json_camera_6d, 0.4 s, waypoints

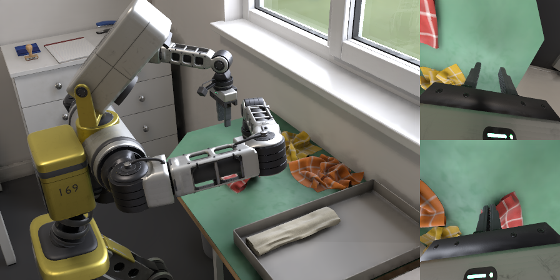R 130 95 1466, 5 86 51, -92 24 -32, 3. L 47 -67 1665, 5 86 50, -43 -43 79, 40. Base. Camera 875, -5 -86 -50
{"right": {"position": [0.130, 0.095, 1.466], "rotation": [0.394, 0.449, -0.802, -0.918, 0.239, -0.317], "gripper": 0.003}, "left": {"position": [0.047, -0.067, 1.665], "rotation": [-0.901, 0.257, -0.350, -0.431, -0.435, 0.791], "gripper": 0.040}, "base": [0.000, 0.000, 0.000]}

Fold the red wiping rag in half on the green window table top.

{"right": {"position": [0.132, 0.119, 1.475], "rotation": [0.393, 0.448, -0.803, -0.918, 0.238, -0.317], "gripper": 0.001}, "left": {"position": [0.048, -0.067, 1.666], "rotation": [-0.901, 0.257, -0.350, -0.431, -0.435, 0.790], "gripper": 0.040}, "base": [0.000, 0.000, 0.000]}
